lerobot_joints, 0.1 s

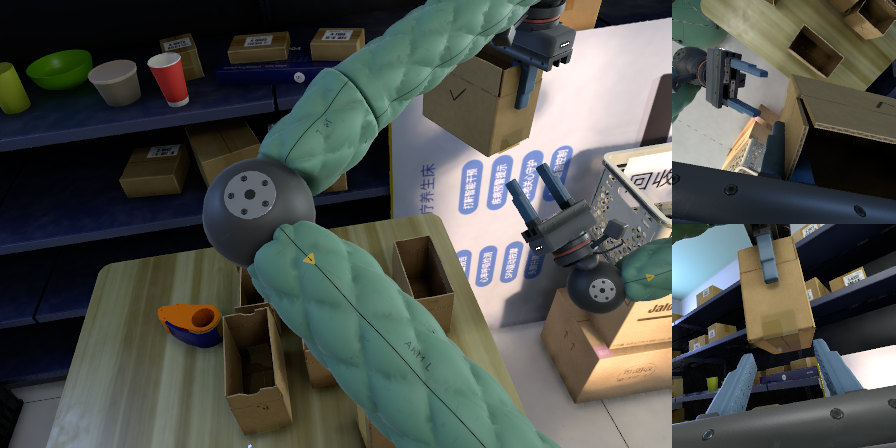R joints 98 7 -111 109 -42 -81 124, 699 305 445, 63 53 57, 64 -77 0, 62. L joints 127 53 -102 97 114 -104 -5, 737 339 576, 0 0 -100, 77 63 0, 2. Torso joints 647. Camera 25 492 979, 70 17 -69, 15 -99 -9
{"right_j1.pos": 98.3, "right_j2.pos": 6.9, "right_j3.pos": -110.5, "right_j4.pos": 109.3, "right_j5.pos": -42.4, "right_j6.pos": -80.5, "right_j7.pos": 124.0, "right_grip.pos": 56, "left_j1.pos": 126.6, "left_j2.pos": 52.7, "left_j3.pos": -101.9, "left_j4.pos": 97.2, "left_j5.pos": 113.6, "left_j6.pos": -104.4, "left_j7.pos": -5.4, "left_grip.pos": 1, "t1.pos": 646.9}

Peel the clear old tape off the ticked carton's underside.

{"right_j1.pos": 98.3, "right_j2.pos": 6.9, "right_j3.pos": -110.5, "right_j4.pos": 109.4, "right_j5.pos": -42.4, "right_j6.pos": -80.5, "right_j7.pos": 123.9, "right_grip.pos": 56, "left_j1.pos": 126.5, "left_j2.pos": 52.6, "left_j3.pos": -101.7, "left_j4.pos": 97.2, "left_j5.pos": 113.7, "left_j6.pos": -104.1, "left_j7.pos": -5.3, "left_grip.pos": 0, "t1.pos": 646.7}
